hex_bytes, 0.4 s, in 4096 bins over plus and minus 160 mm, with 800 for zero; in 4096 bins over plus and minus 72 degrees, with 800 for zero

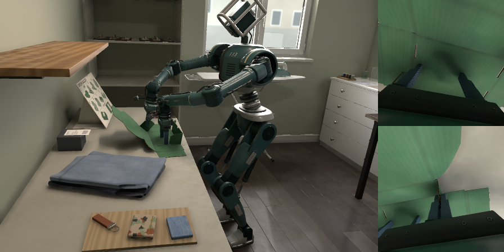R -218 542 1572, -17 98 -5, -30 0 95, 3. L -112 585 1454, 0 100 0, -30 0 95, 89. Base. Camera 600, 1 33 94, 100 -4 0

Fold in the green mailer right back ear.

69C7FE89C80986F7F6F7C8008008008008008002FC7FC800800
